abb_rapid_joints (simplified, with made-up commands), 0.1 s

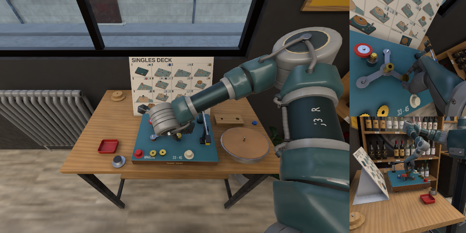R joints 112 34 -124 125 -112 90 -41, 462 -131 883, -1 0 -100, 67 -74 0, 10, tips 16 29 124, 15 64 126, 7 45 63, -10 43 56, -22 42 51. Torso joints 624. Base. Camera 132 -24 1347, 68 -18 -71, -26 -97 0
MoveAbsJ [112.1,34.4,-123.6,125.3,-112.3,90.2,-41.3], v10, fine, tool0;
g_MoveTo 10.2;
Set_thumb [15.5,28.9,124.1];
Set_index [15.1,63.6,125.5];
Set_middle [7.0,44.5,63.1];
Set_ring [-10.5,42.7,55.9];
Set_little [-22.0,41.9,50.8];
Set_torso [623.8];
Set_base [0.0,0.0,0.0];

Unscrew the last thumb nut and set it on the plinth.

MoveAbsJ [113.8,43.2,-126.1,131.4,-125.6,78.4,-63.3], v400, fine, tool0;
g_MoveTo 0.0;
Set_thumb [15.7,40.4,121.1];
Set_index [17.0,49.9,121.4];
Set_middle [6.9,44.7,63.2];
Set_ring [-10.6,42.5,55.8];
Set_little [-21.5,41.5,51.0];
Set_base [0.0,0.1,0.0];
